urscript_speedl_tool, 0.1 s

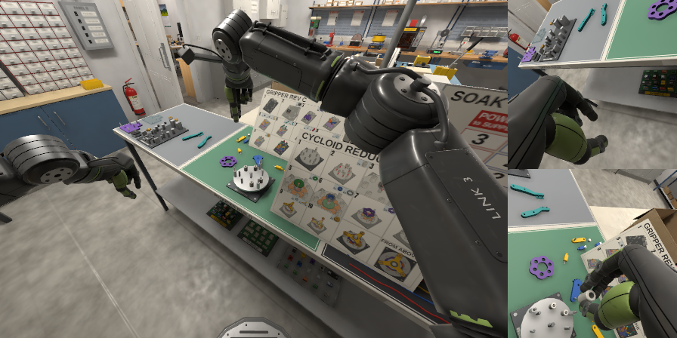R -55 222 503, 1 100 -1, -6 1 100, 7, tips 15 34 124, 24 56 126, 6 56 125, -10 42 58, -22 41 53. L -342 368 327, 0 100 1, 13 1 -99, 12, tips 15 -28 125, 15 -66 126, 6 -44 74, -10 -40 66, -21 -39 59. Base. Head 0 41. Camera 1400, 0 66 75, 100 0 0

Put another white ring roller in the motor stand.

speedl(in_tool([0.012, 0.003, 0.225, 0.00, 0.00, 0.00]), a=5) # right
rq_move(255) # right
set_thumb([0.000, 0.000, 0.000]) # right
set_index([0.000, 0.000, 0.000]) # right
set_middle([0.000, 0.000, 0.000]) # right
set_ring([0.000, 0.000, 0.000]) # right
set_little([0.000, 0.000, 0.000]) # right
speedl(in_tool([0.000, 0.000, 0.000, 0.00, 0.00, 0.00]), a=5) # left
rq_move(225) # left
set_thumb([0.000, 0.000, 0.000]) # left
set_index([0.000, 0.000, 0.000]) # left
set_middle([0.000, 0.000, 0.000]) # left
set_ring([0.000, 0.000, 0.000]) # left
set_little([0.000, 0.000, 0.000]) # left
set_base([0.000, 0.000, 0.00])
set_head([0.00, 0.00])
